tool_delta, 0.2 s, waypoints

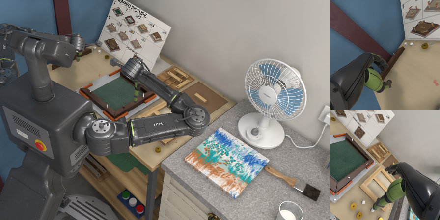R -10 990 1108, 0 100 0, 52 0 85, 96, tips 15 -12 123, 21 106 124, 4 106 125, -13 107 122, -28 104 102. L -356 1081 1455, -12 97 19, 30 22 -93, 37, tips 15 -21 124, 24 -73 125, 6 -73 126, -10 -40 66, -21 -39 60. Base. Camera 1191, 6 70 71, 100 -8 0

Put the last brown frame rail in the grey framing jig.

R500500500 L489445525505497473499t500500500i500500501m500500500r500500500l500499499 B500500500
